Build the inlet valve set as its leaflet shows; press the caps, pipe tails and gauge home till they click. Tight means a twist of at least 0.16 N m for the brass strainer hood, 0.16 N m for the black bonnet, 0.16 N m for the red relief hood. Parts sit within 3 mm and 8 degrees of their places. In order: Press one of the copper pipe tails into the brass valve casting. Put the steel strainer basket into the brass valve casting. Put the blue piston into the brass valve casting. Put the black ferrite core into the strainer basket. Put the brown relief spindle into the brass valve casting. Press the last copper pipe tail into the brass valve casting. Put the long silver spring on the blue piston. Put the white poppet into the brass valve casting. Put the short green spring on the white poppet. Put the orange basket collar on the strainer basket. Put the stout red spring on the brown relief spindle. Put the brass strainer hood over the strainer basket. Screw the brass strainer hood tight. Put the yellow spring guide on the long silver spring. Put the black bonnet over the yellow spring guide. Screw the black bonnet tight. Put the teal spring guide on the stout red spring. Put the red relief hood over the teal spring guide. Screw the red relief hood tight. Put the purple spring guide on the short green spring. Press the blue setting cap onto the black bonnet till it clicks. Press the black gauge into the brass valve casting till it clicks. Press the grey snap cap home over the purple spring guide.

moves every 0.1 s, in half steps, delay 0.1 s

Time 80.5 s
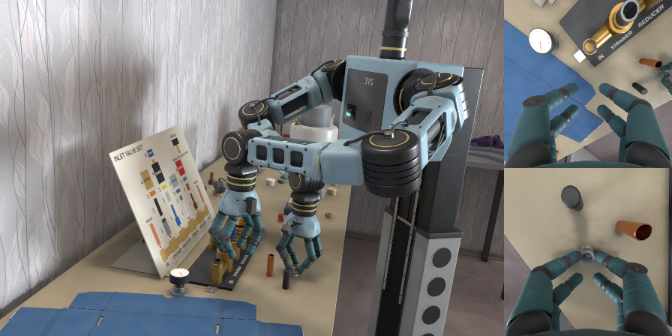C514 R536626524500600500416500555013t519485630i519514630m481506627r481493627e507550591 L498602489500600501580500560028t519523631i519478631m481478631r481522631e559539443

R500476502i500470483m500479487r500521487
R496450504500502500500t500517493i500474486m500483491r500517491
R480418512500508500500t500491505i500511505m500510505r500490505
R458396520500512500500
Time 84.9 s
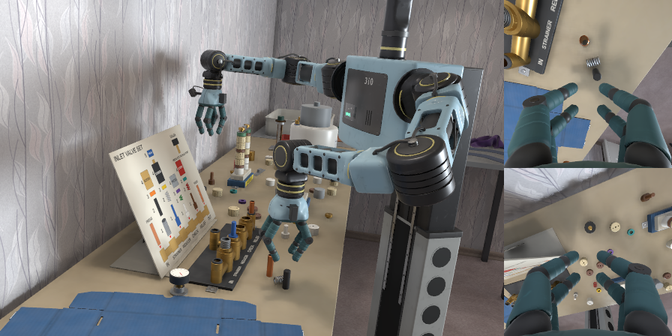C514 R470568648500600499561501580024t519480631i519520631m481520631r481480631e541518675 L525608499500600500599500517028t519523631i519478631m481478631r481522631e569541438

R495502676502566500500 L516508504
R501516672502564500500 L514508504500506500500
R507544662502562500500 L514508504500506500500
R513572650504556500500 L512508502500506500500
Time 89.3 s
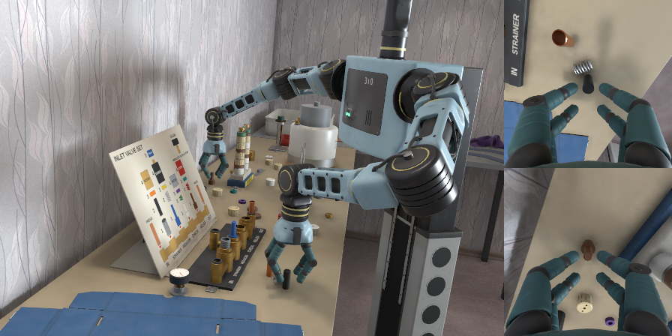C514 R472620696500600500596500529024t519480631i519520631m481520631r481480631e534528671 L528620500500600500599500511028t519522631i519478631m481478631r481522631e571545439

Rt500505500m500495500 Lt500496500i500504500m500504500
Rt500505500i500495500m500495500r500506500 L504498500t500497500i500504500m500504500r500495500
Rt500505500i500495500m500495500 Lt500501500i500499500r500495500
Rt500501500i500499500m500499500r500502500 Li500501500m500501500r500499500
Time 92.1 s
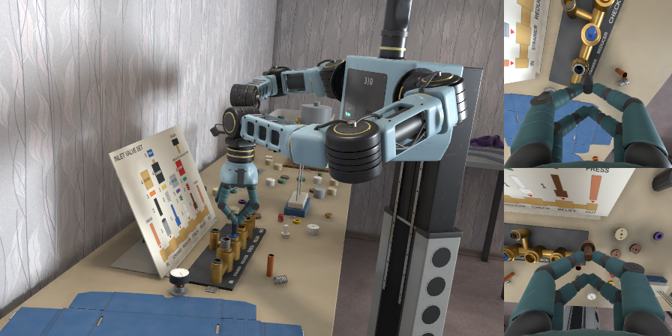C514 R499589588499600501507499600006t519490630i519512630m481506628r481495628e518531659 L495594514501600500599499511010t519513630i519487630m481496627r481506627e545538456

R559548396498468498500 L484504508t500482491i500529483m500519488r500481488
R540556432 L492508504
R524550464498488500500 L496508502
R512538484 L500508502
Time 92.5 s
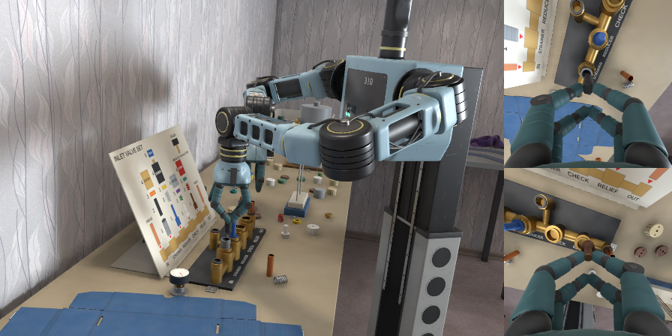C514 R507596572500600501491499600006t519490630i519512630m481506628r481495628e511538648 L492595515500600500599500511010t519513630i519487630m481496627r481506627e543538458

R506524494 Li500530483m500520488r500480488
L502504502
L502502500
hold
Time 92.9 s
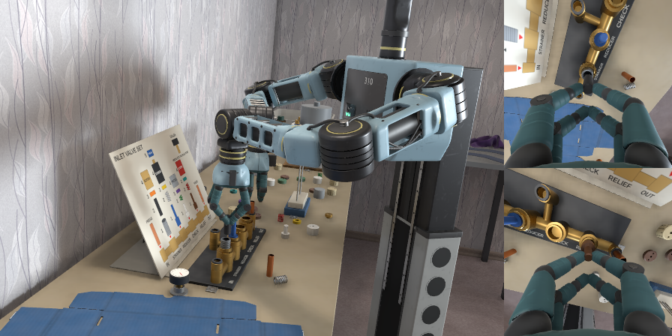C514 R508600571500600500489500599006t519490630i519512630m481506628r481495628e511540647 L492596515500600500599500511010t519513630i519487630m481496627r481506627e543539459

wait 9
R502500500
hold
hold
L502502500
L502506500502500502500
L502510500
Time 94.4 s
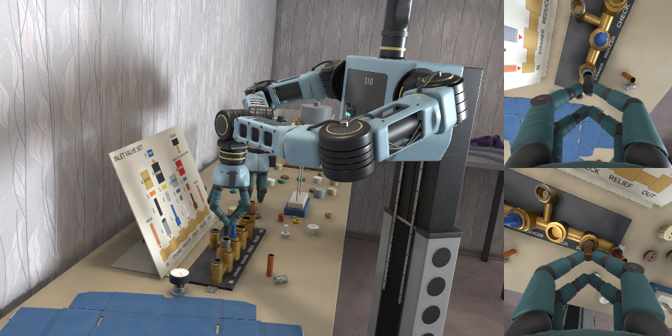C514 R507601571500600500489500599006t519490630i519512630m481506628r481495628e511540647 L492596515500600500599500511010t519513630i519487630m481496627r481506627e543539459

R502500500 L502512500502500504500
L502512500
L502510500
L502508500
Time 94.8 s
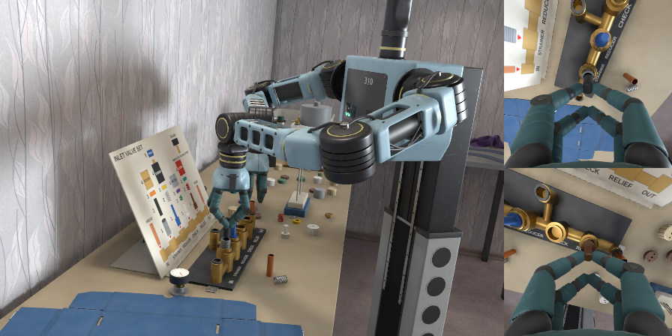C514 R507601571500600500489500599006t519490630i519512630m481506628r481495628e511540647 L492598515499600501599501511010t519513630i519487630m481496627r481506627e544540458

L502508500
L502508500
L502510500
L502512500
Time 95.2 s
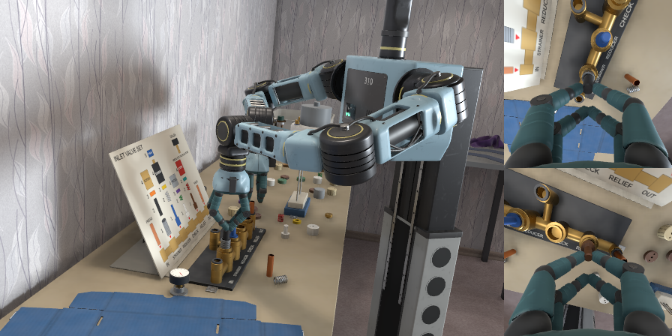C514 R507601571500600500489500599006t519490630i519512630m481506628r481495628e511540647 L492600515498600501599502511010t519513630i519487630m481496627r481506627e544540458

L502514500
L502514500
L502514500
L502514500
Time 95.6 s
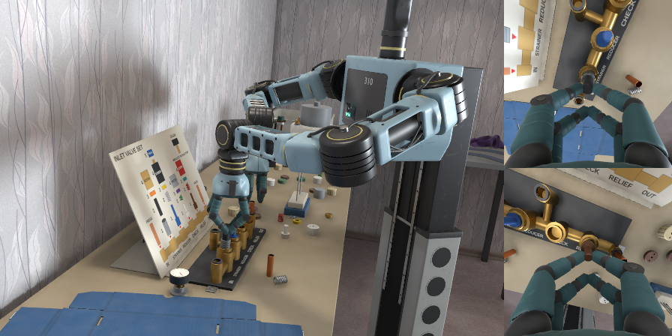C514 R507601571500600500489500599006t519490630i519512630m481506628r481495628e511540647 L492602515498600501599502511010t519513630i519487630m481496627r481506627e544541459

L502514500
Rt500515493m500481489r500519489 L502514500
L502514500
L502514500
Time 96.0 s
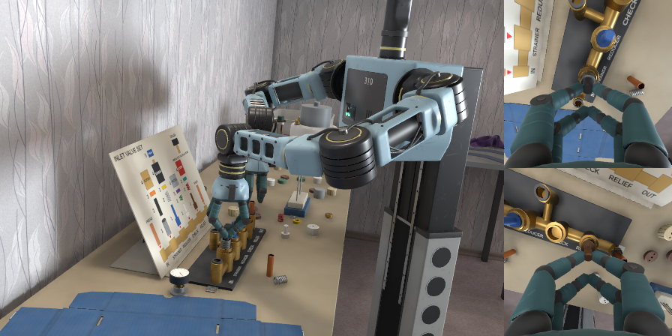C514 R507601571500600500489500599006t519490630i519512630m481506628r481495628e511540647 L492604515498600501599502511010t519513630i519487630m481496627r481506627e544542459

L502514500
L502514500
L502512498
L504508498
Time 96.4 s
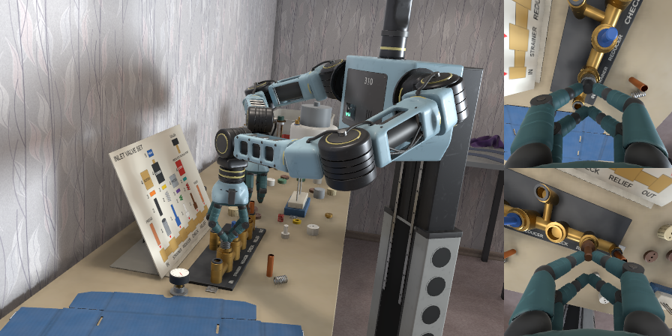C514 R507601571500600500489500599006t519490630i519512630m481506628r481495628e511540647 L491607515498600501599502511010t519513630i519487630m481496627r481506627e545543459

hold
L504502500
L502500500
hold
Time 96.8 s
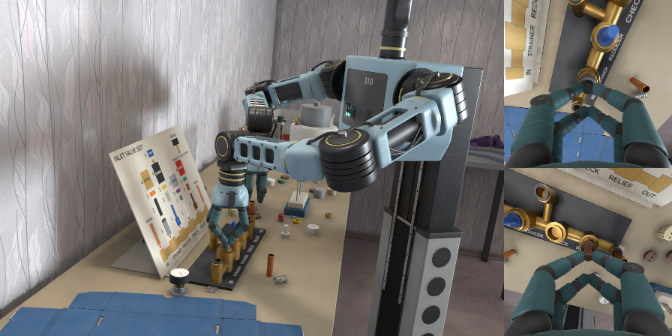C514 R507601571500600500489500599006t519490630i519512630m481506628r481495628e511540647 L492608515498600501599502511010t519513630i519487630m481496627r481506627e545543459

hold
R504500500 Lt500491497i500516493m500510495r500490495
R506500502502500502500 Lt500501500i500501500m500501500r500501500
Lt500502500i500498500m500498500r500502500
L504494500t500504500i500496500m500496500r500504500
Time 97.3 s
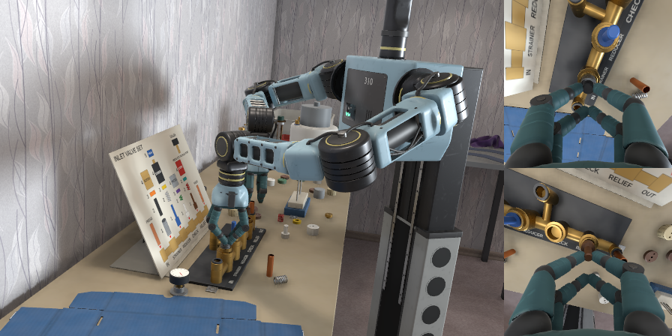C514 R508601571499600501489499599006t519490630i519512630m481506628r481495628e511540647 L492608515498600501599502511013t519515630i519485631m481494628r481508628e545543459

L506472500500492500500t500506500i500493500m500489501r500508501
L510448502500480500500t500507500i500493500m500488502r500510502
L518444504500452500500t500504500i500495500m500488502r500510502
L528454506502424500500t500502501i500498500m500492502r500507502
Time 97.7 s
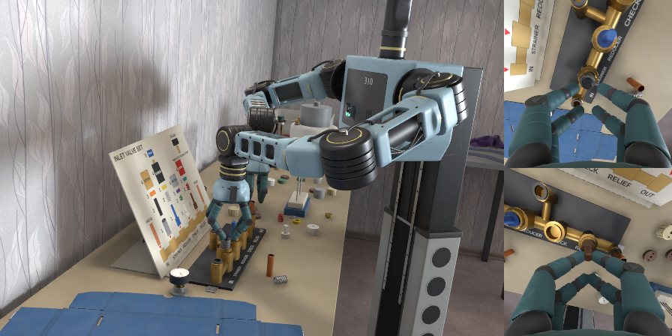C514 R508601572499600501489499599006t519490630i519512630m481506628r481495628e511540647 L493602516498600501598502521027t519521630i519479631m481484629r481517629e545542458

L536472508502404498500r500505502
L540484508502392498500m500497501r500503501
L542494510502390498500
L542500510502388498500
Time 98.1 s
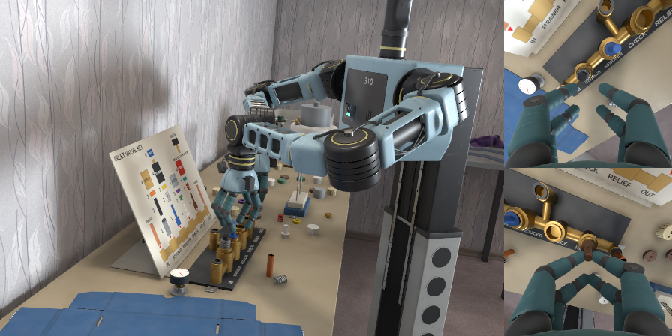C514 R508601571499600501489499599006t519490630i519512630m481506628r481495628e511540647 L498599517498600501573501568028t519522631i519478631m481479631r481521631e547543457

L542504510502388498500
L540508510502388498500
L540510510502388498500
L540512510500388498500e520536504
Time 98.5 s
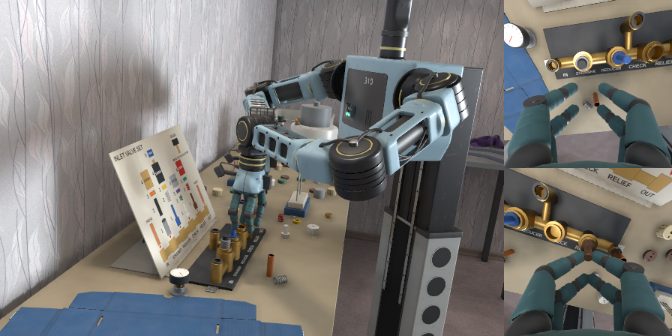C514 R508601571499600501489499599006t519490630i519512630m481506628r481495628e511540647 L504600519498600501522500598028t519522631i519478631m481479631r481522631e549547456

L542512510500388498500
L542512510500388498500
L542514510502388498500
L540514510502388498500
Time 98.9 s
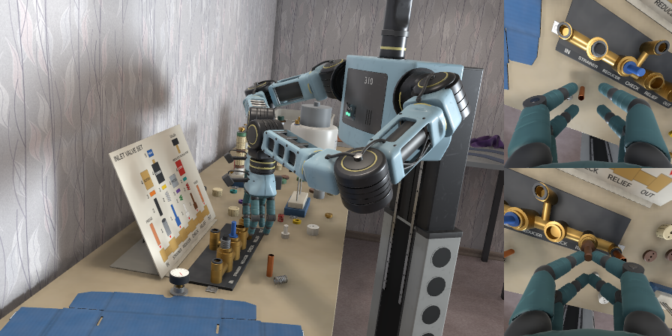C514 R508601572499600501489499599006t519490630i519512630m481506628r481495628e511540647 L510602520499600500462499593028t519522631i519478631m481479631r481522631e553553456

L540518510500388498500
L540520510500388498500
L540524510500390498500
L538528508500398498500
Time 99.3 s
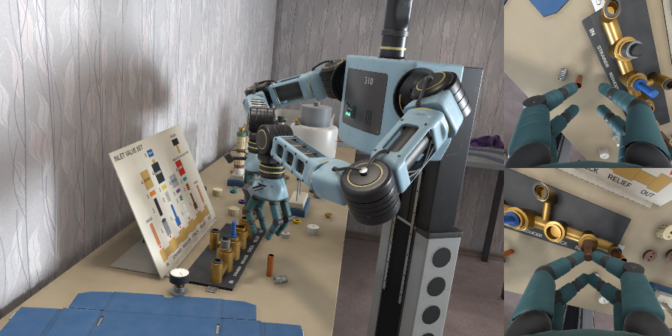C514 R508601571499600501489499599006t519490630i519512630m481506628r481495628e511540647 L516605522500600500417500555028t519522631i519478631m481478631r481522631e557558458

L528528506500424500500
R504498498 L520528504500454500500
L510520502500478500500
hold
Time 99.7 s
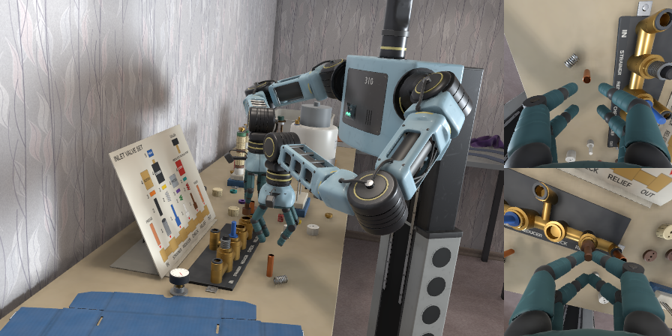C514 R508601571499600501489499599006t519490630i519512630m481506628r481495628e511540647 L520609523500600500403500525028t519522631i519478631m481478631r481522631e560562458

R502498500
hold
hold
hold
R502500500
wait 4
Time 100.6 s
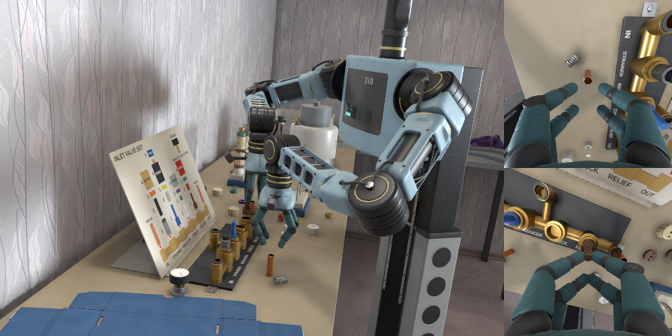C514 R508601571499600501489499599006t519490630i519512630m481506628r481495628e511540647 L520610523500600500403500524028t519522631i519478631m481478631r481522631e561563459

R502502500
R502504500
R502508502
R502510502
R502510502
R504510500
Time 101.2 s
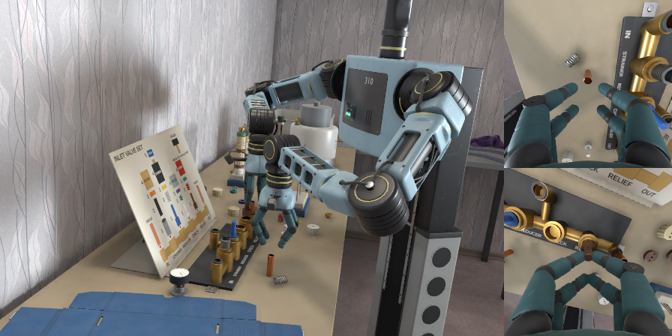C514 R508602572499600501489499599006t519490630i519512630m481506628r481495628e511540647 L520610523500600500403500524028t519522631i519478631m481478631r481522631e561563459

R504508500
R502508500
R502508500
R502512500
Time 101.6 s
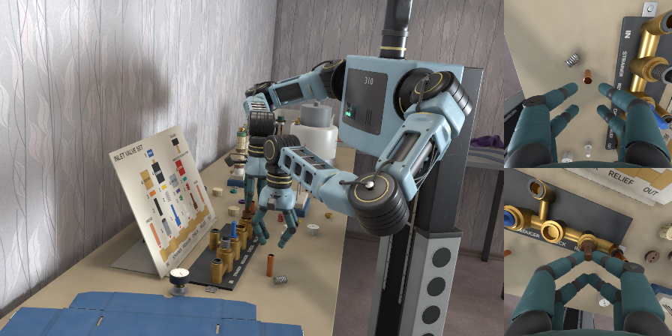C514 R508604572499600501489499599006t519490630i519512630m481506628r481495628e512541647 L520610523500600500403500524028t519522631i519478631m481478631r481522631e561563459

R502514500
R502514500
R502514500
R502514500
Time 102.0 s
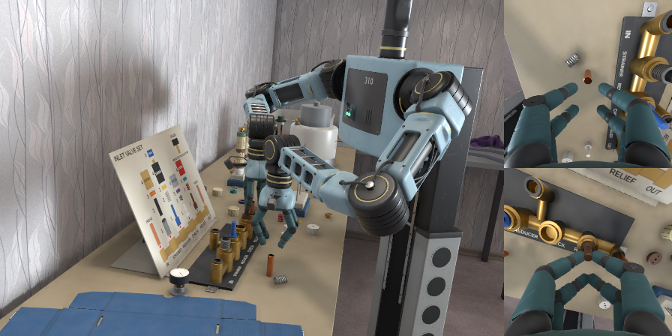C514 R508606572499600501489499599006t519490630i519512630m481506628r481495628e512542647 L520610523500600500403500524028t519522631i519478631m481478631r481522631e561563459

R502514500
R502514500
R502512500
R502510500
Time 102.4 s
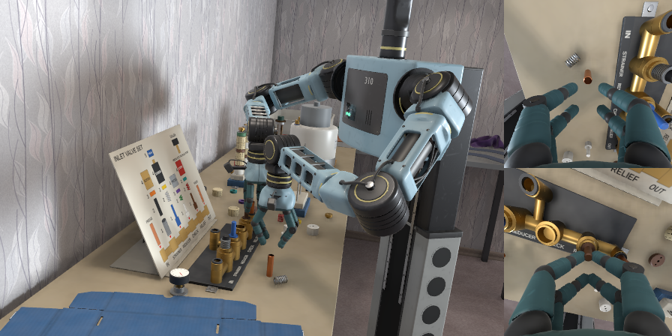C514 R508608572499600501489499599006t519490630i519512630m481506628r481495628e512543647 L520610523500600500403500524028t519522631i519478631m481478631r481522631e561563459

hold
R502504500
hold
hold
R502500500
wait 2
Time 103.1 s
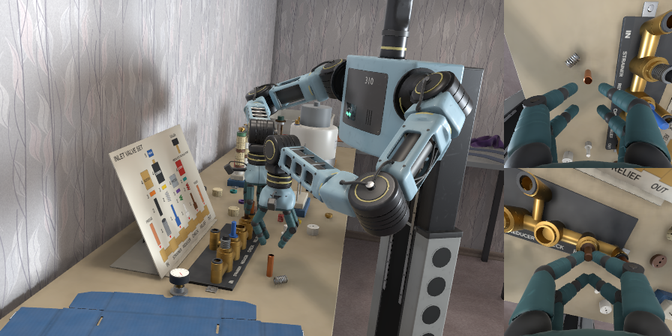C514 R508609572499600501489499599006t519490630i519512630m481506628r481495628e512543647 L520610523500600500403500524028t519522631i519478631m481478631r481522631e561563459

hold
R502500500
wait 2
Rm500482489r500518489
Rm500484489r500516489
Rt500514494i500474485m500483489r500517489
Rm500484489r500516489
hold
Rt500512495i500479489m500488492r500512492 L502500500
Rt500505499i500492497m500498498r500502498 L502508500
R502502500t500499500i500501500m500506501r500494501 L502518500500498500500
Rt500497500i500503500m500508501r500492501 L502526500
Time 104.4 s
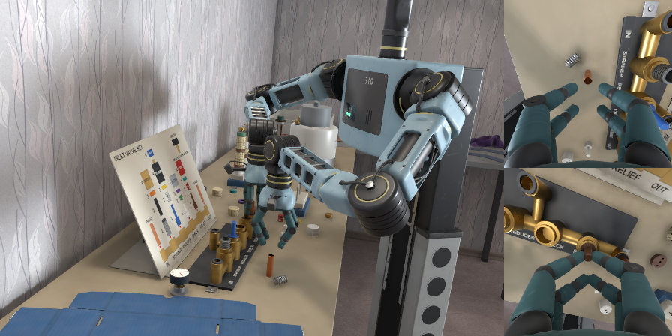C514 R508609572499600501489499599008t519489631i519512630m481508627r481494627e512543647 L520611523500600500403500523028t519522631i519478631m481478631r481522631e561563459

R502500500t500495500i500505500m500509501r500491501 L502528500
R500476502t500493500i500507500m500510502r500489502 L502526500500500500500
R498448510t500494500m500508502r500490502 L502526500
R490422544m500506502r500493502 L504524500
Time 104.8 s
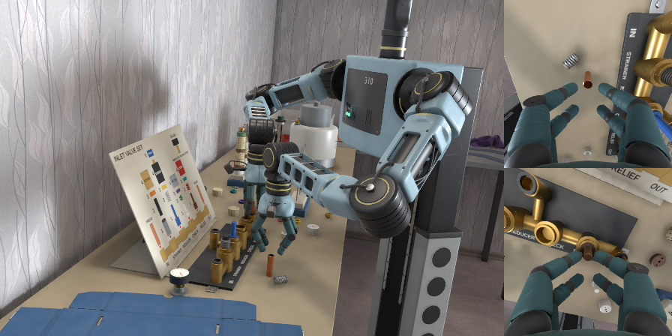C514 R508606572499600501489499599021t519482631i519519630m481518629r481483629e512542647 L520615523500600500403500523028t519522631i519478631m481478631r481522631e562564459

R480410586500500498500i500501501 L504522500
R469408622m500502501r500498501 L502518502
R465414644m500501501 L502516502
R465422646 L502514502
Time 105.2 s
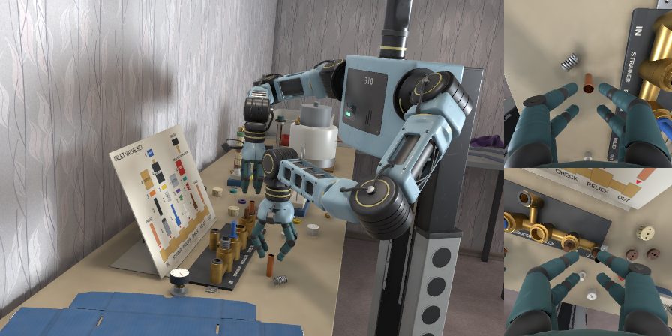C514 R504593588500600500489500599023t519480631i519520631m481521631r481479631e521531662 L520618523500600500403500523028t519522631i519478631m481478631r481522631e562565459

R467430638r500500501 L502512500
R473444608m500499500 L502510498
R482462576500500500500r500501500 L502510498
R490478542
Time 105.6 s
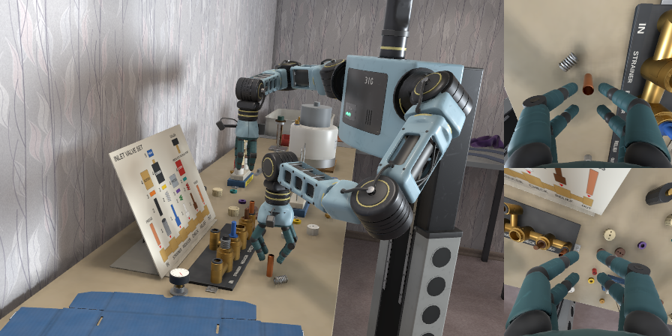C514 R499583606500600500489500599023t519480631i519520631m481521631r481479631e536521673 L520620523500600500403500523028t519522631i519478631m481478631r481522631e563565460

Rm500499500
hold
L502500498
L502500498
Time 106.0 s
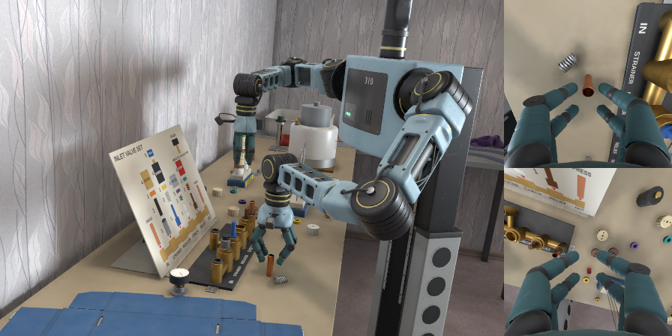C514 R498582609500600500489500599023t519480631i519520631m481520631r481480631e538520674 L520621523500600500403500523028t519522631i519478631m481478631r481522631e563565460

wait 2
Lt500495500i500510500m500510500r500490500
L500500496
Lt500495500i500504500m500504500r500495500
Lt500495500i500504500m500504500r500496500
L502498498t500495500
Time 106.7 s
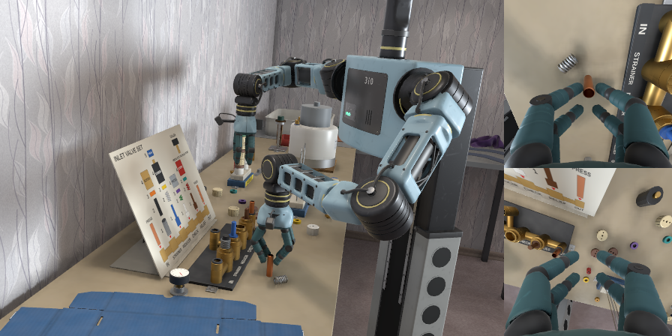C514 R498582609500600500489500599023t519480631i519520631m481520631r481480631e538520674 L520621523500600500403500523015t519517631i519485631m481486631r481514631e563565460

Lt500492497i500514495m500514495r500486495
Lt500481491i500530484m500529484r500471484
L502496500t500476486i500537475m500534476r500465476
L496478496t500480489i500531481m500524484r500476484
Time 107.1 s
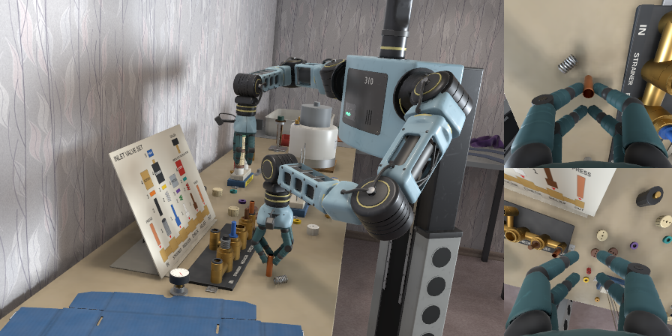C514 R498582609500600500489500599023t519480631i519520631m481520631r481480631e538520674 L520621523500600500403500523009t519513630i519488631m481495628r481505628e563565459

L484454492t500482491i500529483m500522487r500478487
L456430478t500484493i500527485m500520489r500480488
L428416468m500519489
L404410455t500484493r500481489
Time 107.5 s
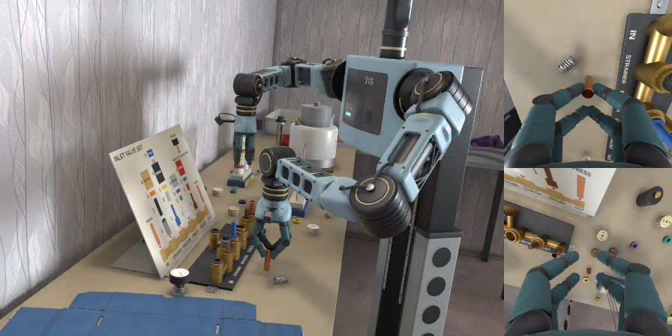C514 R498582609500600500489500599023t519480631i519520631m481520631r481480631e538520674 L516614521500600500403500523008t519513630i519488631m481495628r481505628e559562459

L390412449t500485494i500525487m500518490r500482490
L386426447t500486494m500517491r500483491
R504498500 L390444449i500523488m500516491r500484491
L414476460t500487495i500522489m500515492r500485492
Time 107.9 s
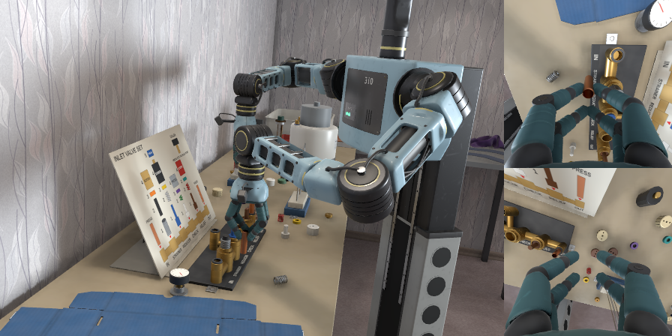C514 R498582609500600500489500599023t519480631i519520631m481520631r481480631e538520674 L499601513501600500403501523009t519513630i519488631m481495629r481505629e551554460

L440502472m500514492
L468520482t500488495i500521490m500514493r500486493
L486524490i500520490m500513493r500487493
Li500519491m500512494
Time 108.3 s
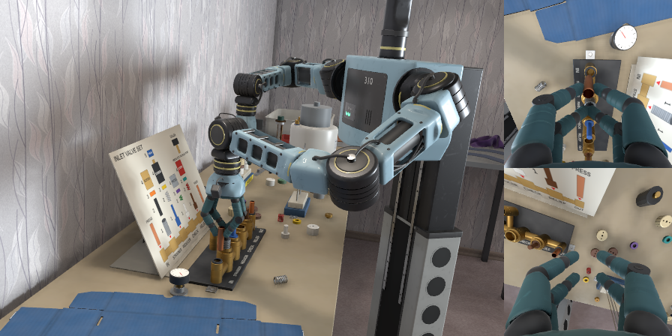C514 R498582609500600500489500599023t519480631i519520631m481520631r481480631e538520674 L489601509501600500403501523009t519513630i519488631m481495629r481505629e549553462

Lt500489496r500488494
hold
hold
Li500518492m500511495
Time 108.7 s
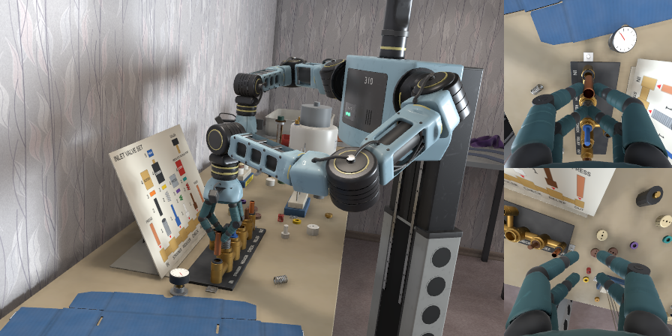C514 R498582609500600500489500599023t519480631i519520631m481520631r481480631e538520674 L488603509500600500403500523009t519513631i519488631m481494629r481505629e549553462

L502500500t500490496r500489495
hold
Li500517492m500510495r500490495
Lt500491496i500516493
Lm500509495
Lr500491495
Lt500490496i500517492m500510494r500489494
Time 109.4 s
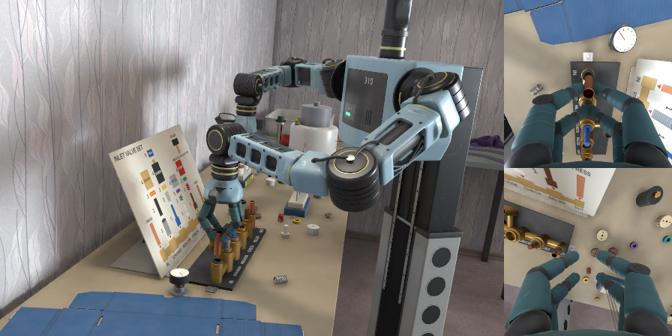C514 R498582609500600500489500599023t519480631i519520631m481520631r481480631e538520674 L488603509500600500403500523009t519514630i519488631m481494629r481505629e549553462

Lt500488495i500520490m500513493r500487493
Lt500487495i500522489m500515492r500485492
L504500498t500486494i500523488m500516491r500484491
L504504498
L504506496
L504510496500500498500
L502510496
L502510496
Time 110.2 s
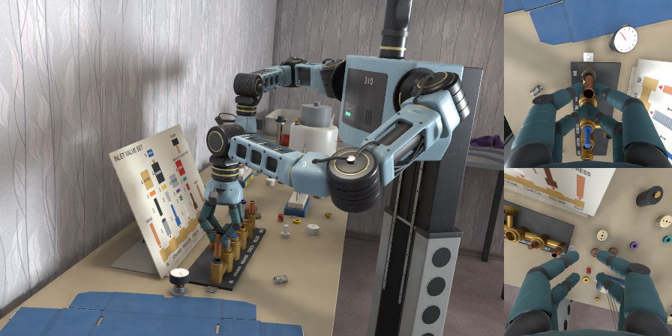C514 R498582609500600500489500599023t519480631i519520631m481520631r481480631e538520674 L489604509501600500403501523009t519513630i519488631m481494628r481505629e549553462

L502510498
L502508498
L502508498
L502510498
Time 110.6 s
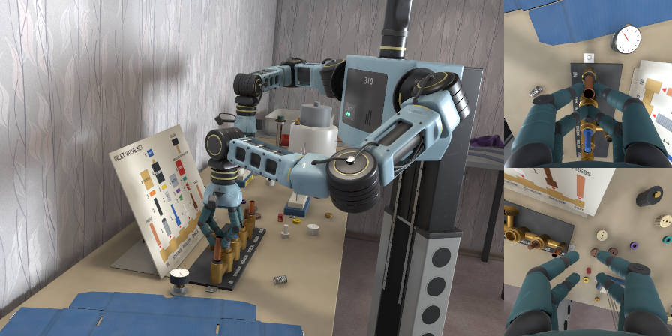C514 R498582609500600500489500599023t519480631i519520631m481520631r481480631e538520674 L489606508501600500403501523009t519513630i519488631m481494628r481505629e549554462

L504512500
L504514500
L504514500
L502514498
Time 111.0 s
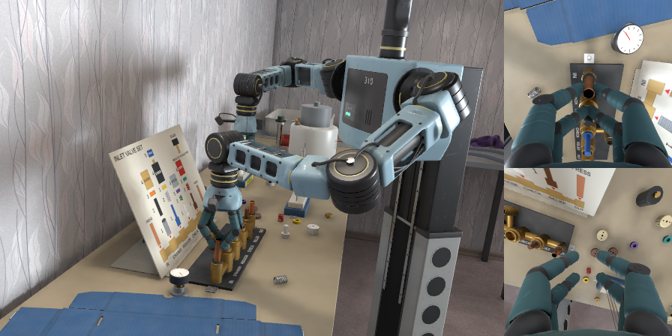C514 R498582609500600500489500599023t519480631i519520631m481520631r481480631e538520674 L489608508501600500403501523009t519513630i519488631m481494628r481505629e549554462

L502514498
L502512498
L502508498
hold
